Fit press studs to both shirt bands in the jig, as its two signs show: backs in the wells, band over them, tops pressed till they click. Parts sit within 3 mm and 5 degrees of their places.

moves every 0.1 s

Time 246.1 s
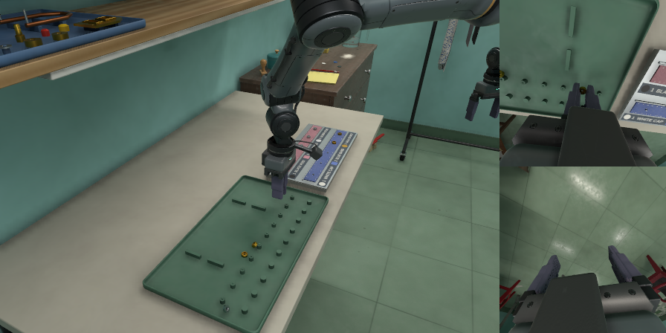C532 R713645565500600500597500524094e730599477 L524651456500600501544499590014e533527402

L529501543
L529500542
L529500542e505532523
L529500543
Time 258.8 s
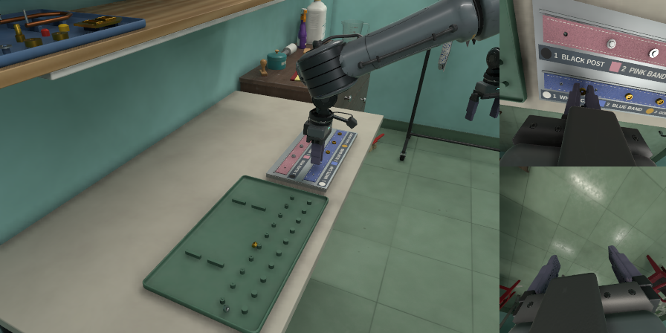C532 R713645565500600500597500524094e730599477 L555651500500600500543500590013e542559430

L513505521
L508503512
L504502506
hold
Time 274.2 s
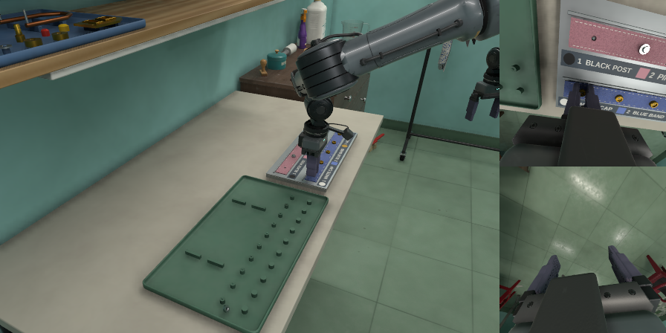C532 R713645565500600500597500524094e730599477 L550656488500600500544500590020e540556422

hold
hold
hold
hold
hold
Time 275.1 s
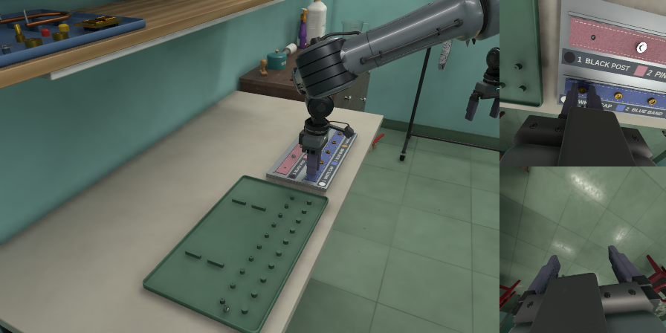C532 R713645565500600500597500524094e730599477 L550654488500600500544500590020e539555421

hold
hold
L500500500500499500480
hold
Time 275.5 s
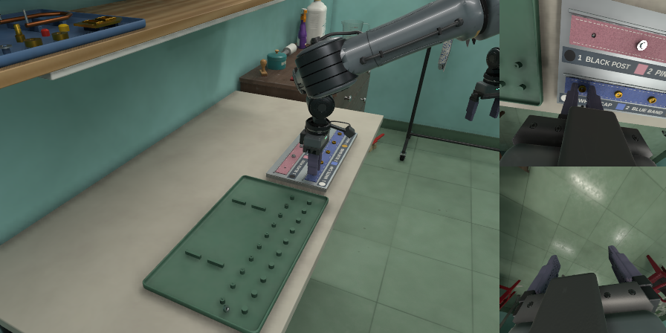C532 R713645565500600500597500524094e730599477 L550653487500600500543500590020e539555421

hold
hold
hold
hold
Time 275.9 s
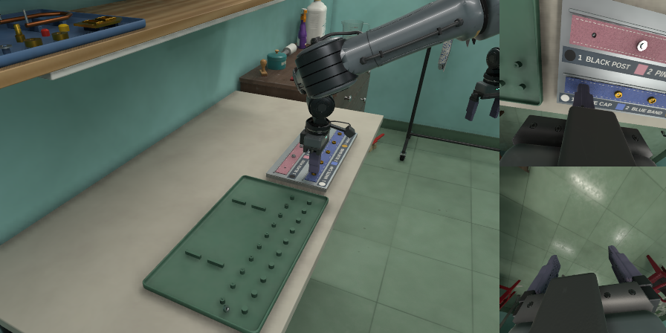C532 R713645565500600500597500524094e730599477 L550653487500600500543500590000e539555421

hold
L500503500
L500507500
L501508500
L501510499
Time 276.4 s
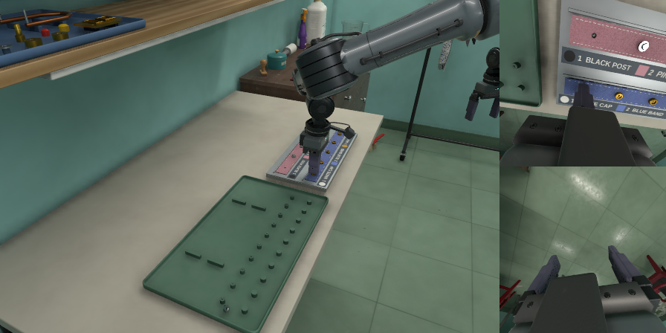C532 R712645565500600500597500524094e730599477 L550654487500600500543500590000e539556421

L502513499
L502516498
L502516498500500501500
hold
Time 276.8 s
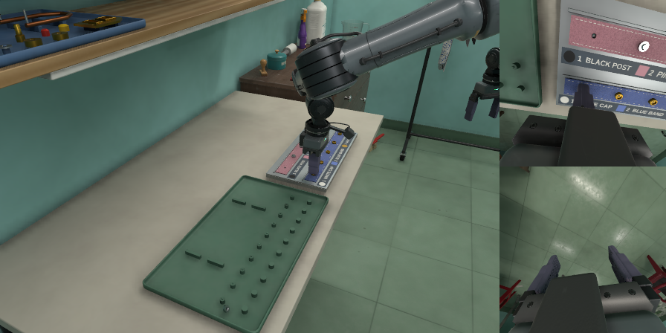C532 R712645565500600500597500524094e730599477 L550655487500600500543500590000e540556421

hold
hold
hold
hold
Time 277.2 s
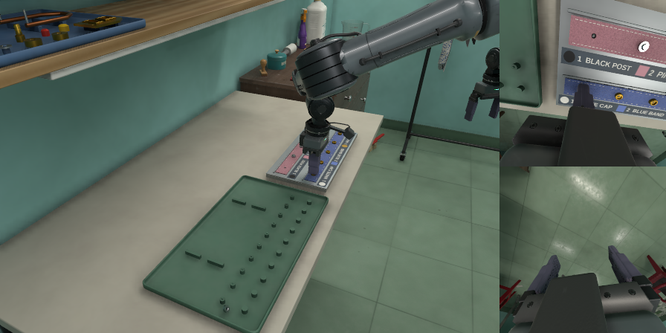C532 R712645565500600500597500524094e730599477 L550655488500600500543500590000e540556422

hold
R502500500 L502501500500500500510
L502501500500500500505
hold
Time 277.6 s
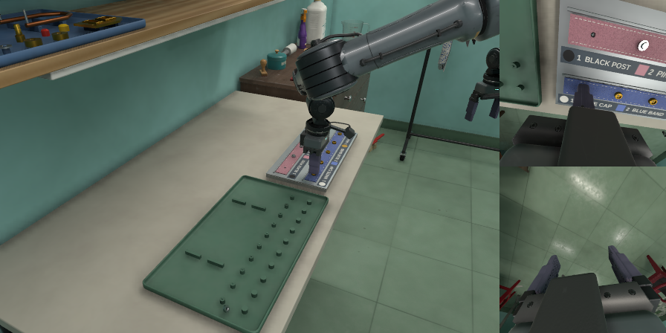C532 R713645565500600500597500524094e730600477 L551655488500600499544500590000e540556422

hold
hold
hold
hold
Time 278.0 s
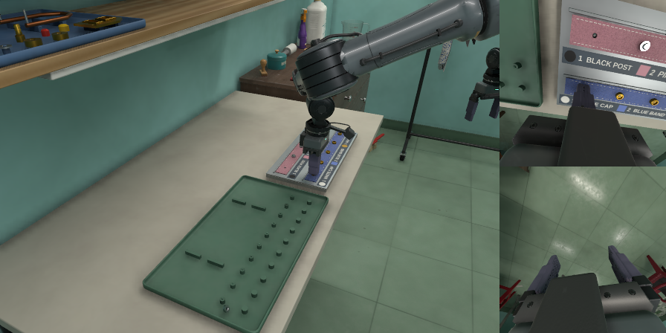C532 R712645565500600500597500524094e730599477 L550655487500600499544501590000e540556422

hold
L502492501
L501484499
L493482489
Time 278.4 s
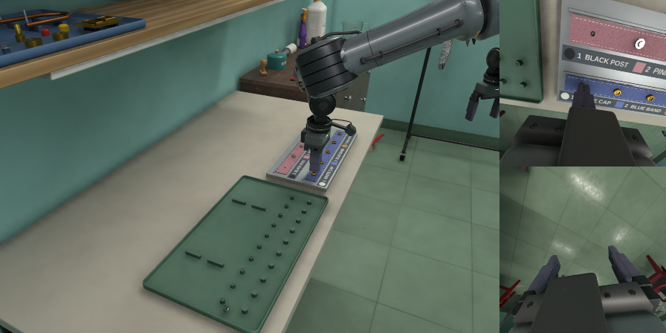C532 R713645565500600500597500524094e730599477 L551651487500600500544500590000e539554421

L487485476500499500507
L481492463
L478498455500500499508
L476500452500499499500
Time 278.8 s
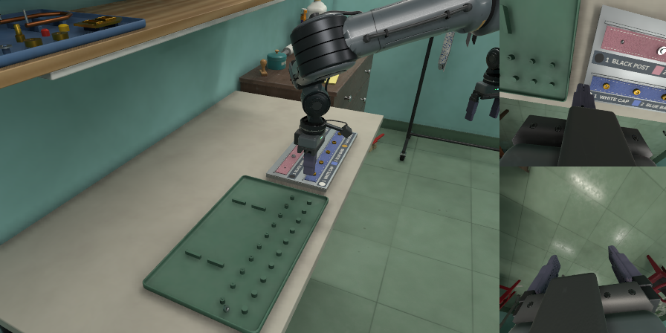C532 R713645565500600500597500524094e730599477 L544647472500600499543500590000e534541409

L476500453500499500509
R500500500 L476500453
L476500453500499500500
L476499452
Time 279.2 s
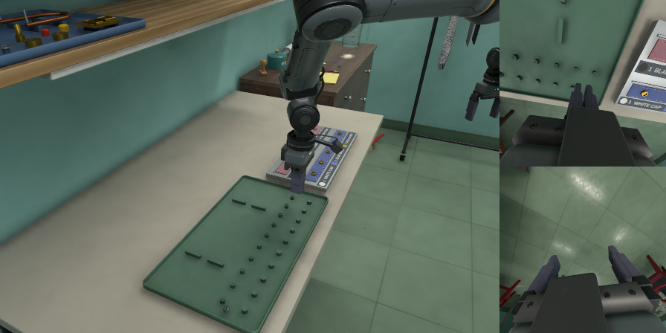C532 R713645565500600500597500524094e730599477 L533647451500600499542501591008e533522401

L475500452500499500504
L475500453
L476500453
L476500452500499500500
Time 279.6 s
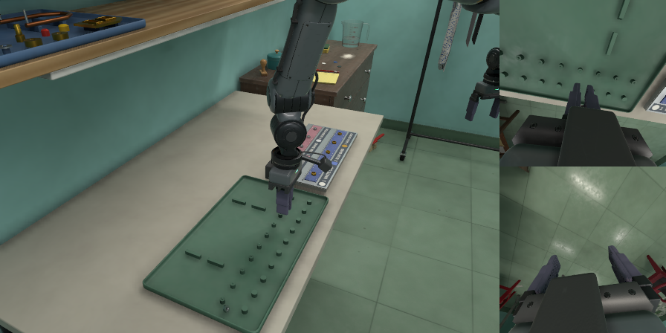C532 R713645565500600500597500524094e730599477 L523647429500600499541501591012e534509400

L476500452500499500504
L476500453
L476500453500499500500
L476500452
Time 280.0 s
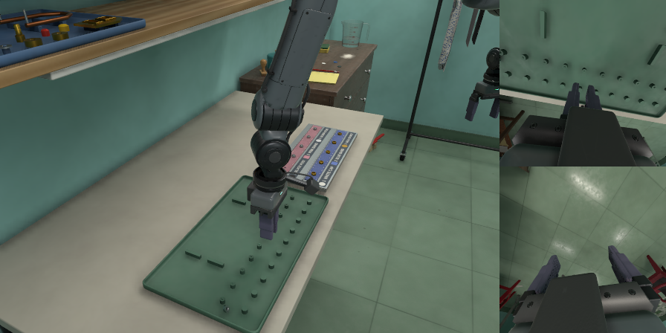C532 R713645565500600500597500524094e730599477 L513647408500600499540500592016e535505399

L476500452500499500504
L476500453
L476500453500499500500
L477501454
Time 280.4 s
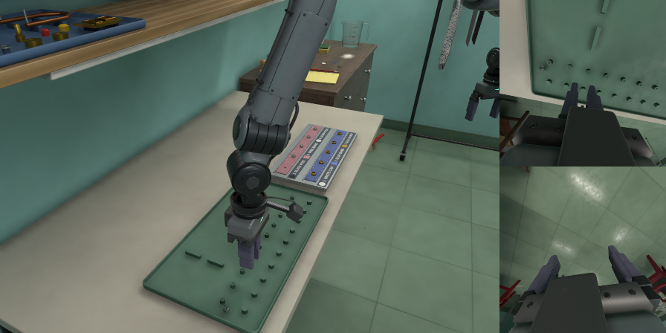C532 R713645565500600500597500524094e730599477 L502647386501600499538500592020e534508398

L479503457
L483505466
L488506477500499501503
L493505487
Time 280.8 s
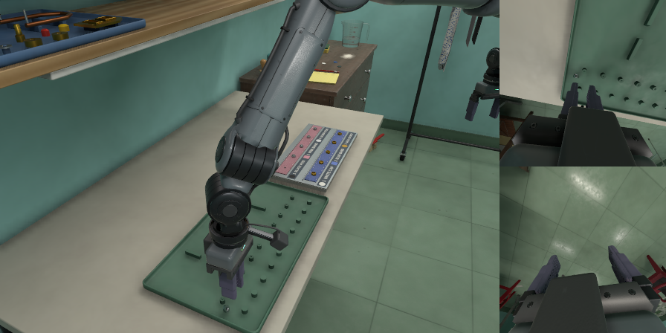C532 R713645565500600500597500524094e730599477 L495649371501600500538500593020e534516396

L497504493
L499502497500500500500
hold
hold
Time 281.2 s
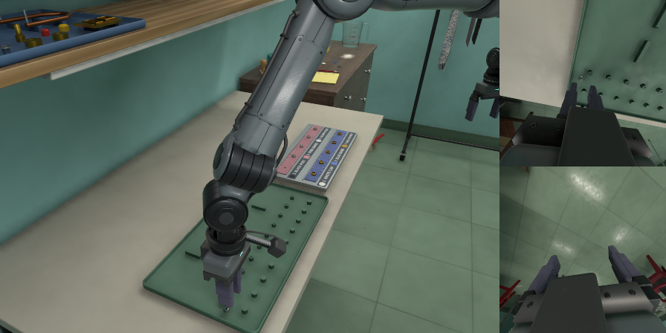C532 R713645565500600500597500524094e730599477 L494649369500600500537500593023e534518395

hold
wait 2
L499505499500499500494
L498509498500498500500
L499511498
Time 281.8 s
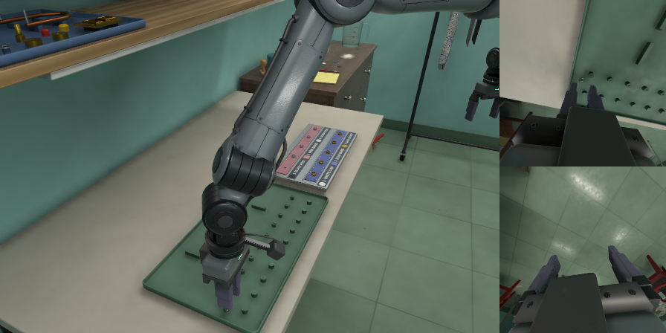C532 R713645565500600500597500524094e730599477 L494651369500600500536500593023e534521395

L499510499
L500507500
L500505500
hold
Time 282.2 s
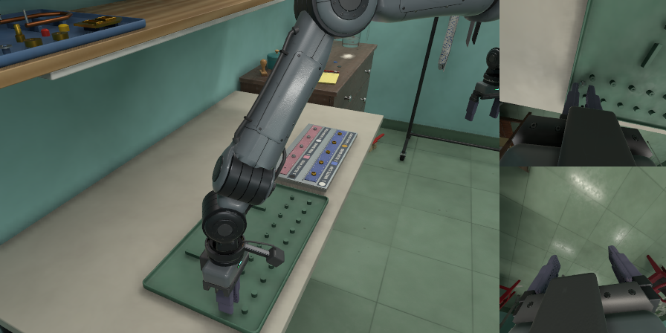C532 R713645565500600500597500524094e730599477 L494655368500600500536500593017e534524395

hold
L500500500500500500491
hold
hold
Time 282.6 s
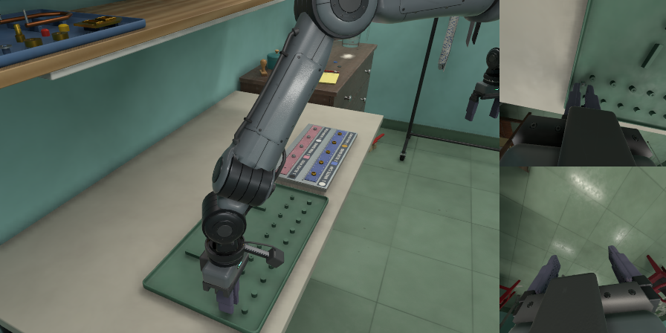C532 R713645565500600500597500524094e730599477 L494655368500600500536500593007e534524395

hold
hold
hold
L500500500500500500511
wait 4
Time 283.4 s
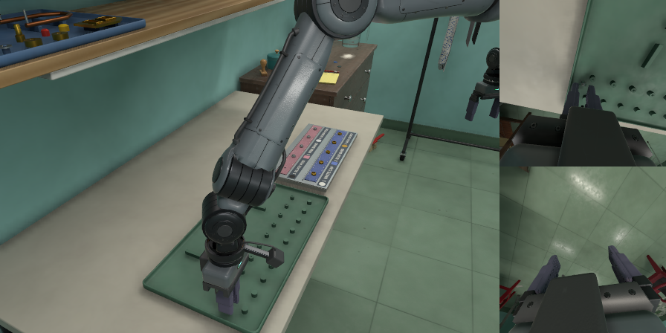C532 R713645565500600500597500524094e730599477 L494655368500600500536500593017e534524395

hold
L500497500
L500492501
L500489501
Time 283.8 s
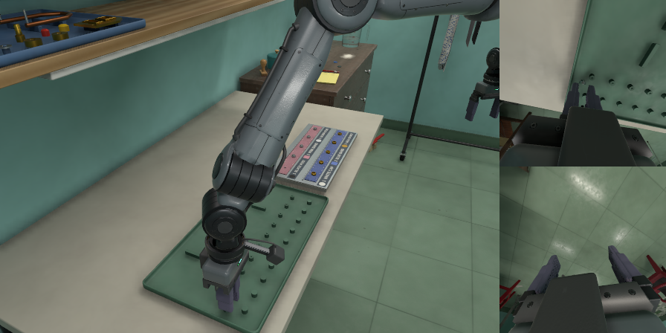C532 R713645565500600500597500524094e730599477 L494653369500600500536500593017e534523395

L501490501
L501492501
L500494501
L500497500
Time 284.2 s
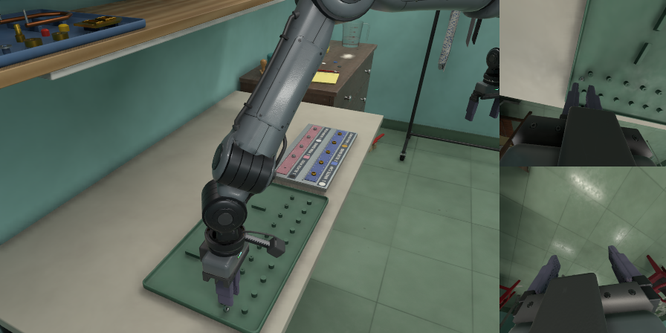C532 R713645565500600500597500524094e730599477 L494650369500600500536500593017e534519395

hold
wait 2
L500500500500500500505
hold
hold
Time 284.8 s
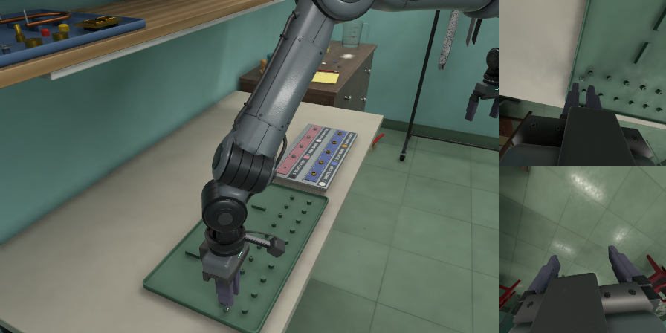C532 R713645565500600500597500524094e730599477 L494650369500600500536500593020e534519395

hold
hold
hold
L500505499500500500495
L499509498
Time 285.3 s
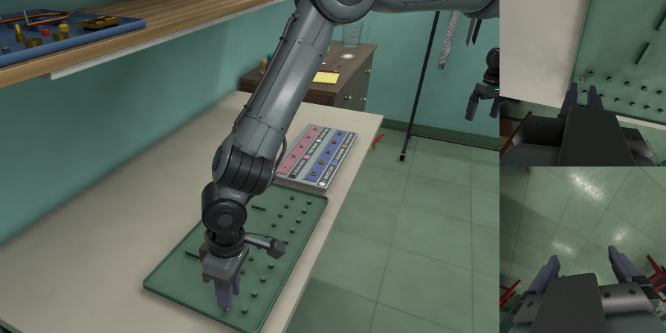C532 R713645565500600500597500524094e730599477 L494651369501600500536500593022e534520395

L500511499
L500509500
L500507500
L500505500
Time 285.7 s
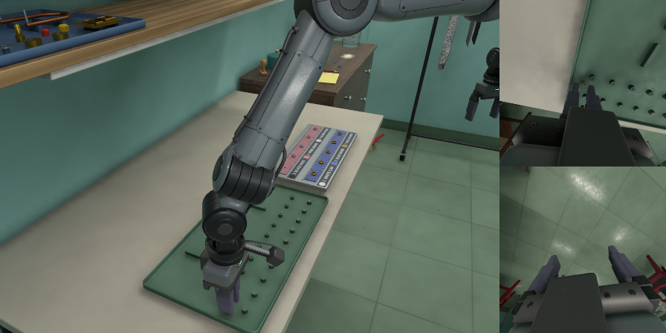C532 R713645565500600500597500524094e730599477 L494655368501600500536500593017e534524395

hold
hold
L499500500500500500491
hold
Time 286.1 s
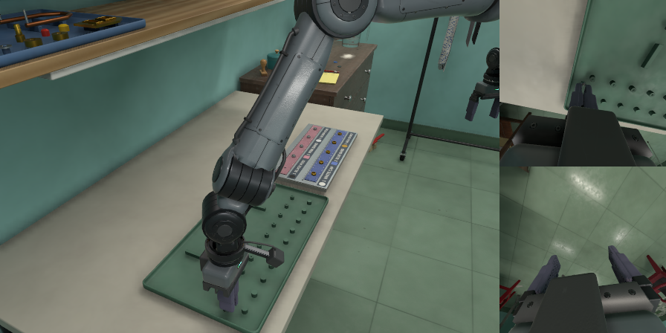C532 R713645565500600500597500524094e730599477 L494655368501600500536500593006e534524395

hold
hold
L500500500500500500511
hold
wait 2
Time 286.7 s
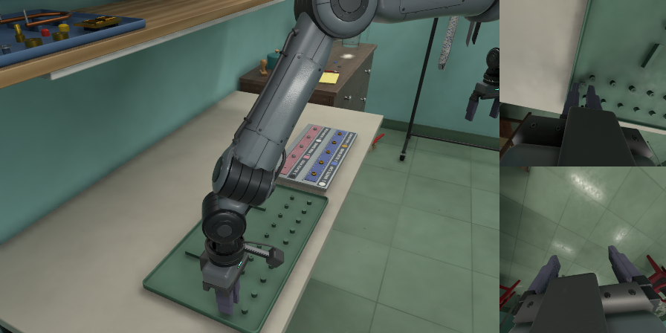C532 R713645565500600500597500524094e730599477 L494655368501600500536500593017e534524395

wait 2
L500497500
L501492501
L500489501
L500490501
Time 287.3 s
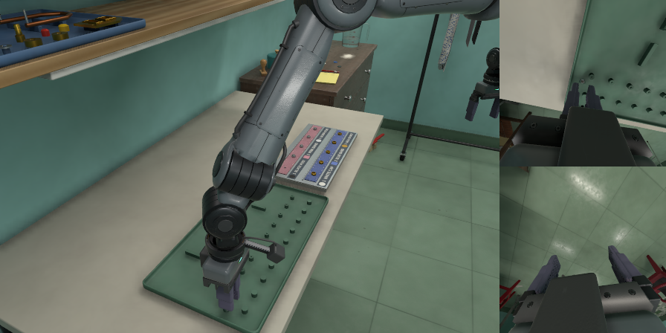C532 R713645565500600500597500524094e730599477 L494652369500600500536500593017e534521395

L501492501
L500494500
L500497500
hold
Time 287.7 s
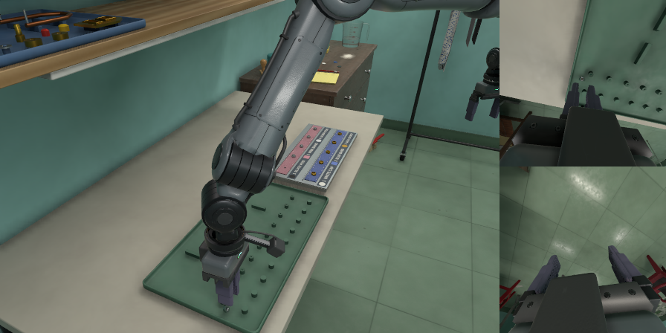C532 R713645565500600500597500524094e730599477 L494649369500600500536500593017e534519395

hold
L500500500500500500505
hold
hold
hold
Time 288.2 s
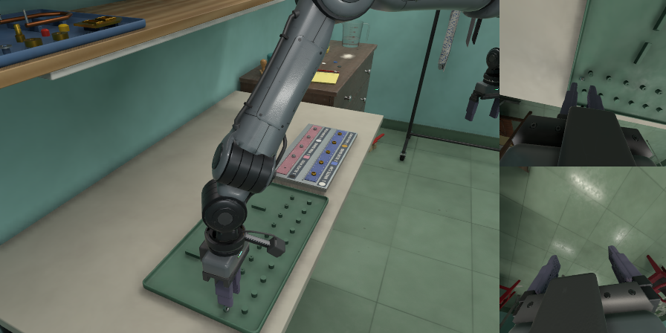C532 R713645565500600500597500524094e730599477 L494649369500600500536500593022e534519395

hold
hold
L500505499500500500495
L500509498
L500511499
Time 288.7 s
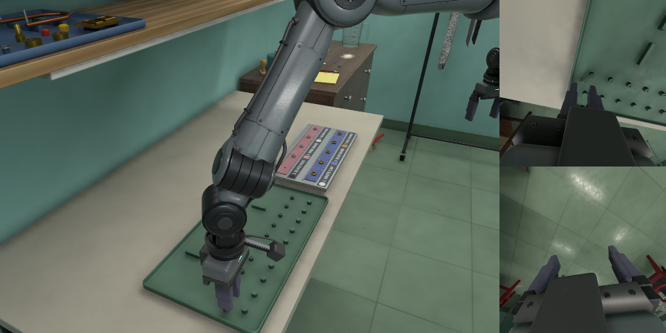C532 R713645565500600500597500524094e730599477 L494652368501600500536500593020e534521395

L500510499
L500507500
L500504500
hold
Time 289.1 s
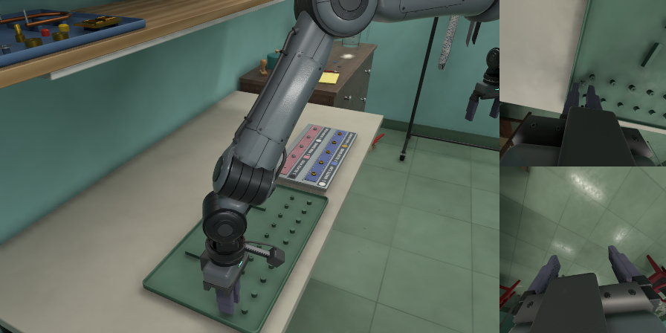C532 R713645565500600500597500524094e730599477 L494655368501600500536500593017e534524395

hold
L500500500500500500491
hold
hold
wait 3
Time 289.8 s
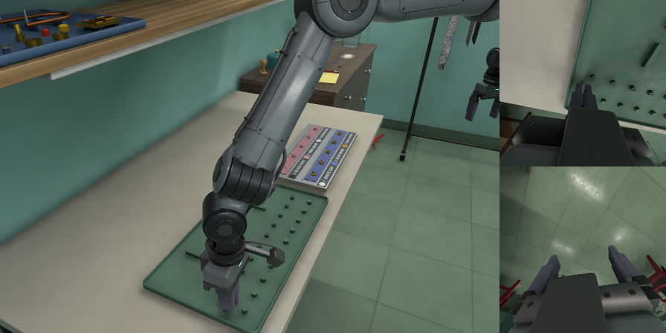C532 R713645565500600500597500524094e730599477 L494655368501600500536500593006e534524395

hold
hold
L500500500500500500511
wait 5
L500498500
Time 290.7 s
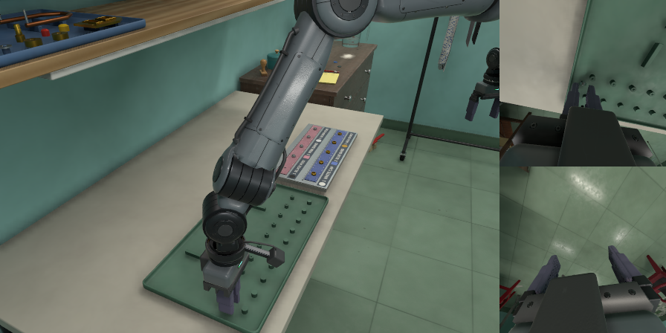C532 R713645565500600500597500524094e730599477 L494655368501600500536500593017e534524395

L500493501
L500489501
L499489501
L500492501
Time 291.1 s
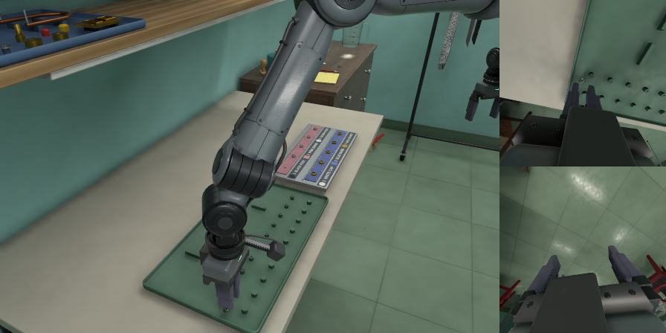C532 R713645565500600500597500524094e730599477 L494651369500600500536500593017e534520395

L500495501
L500497500
hold
hold
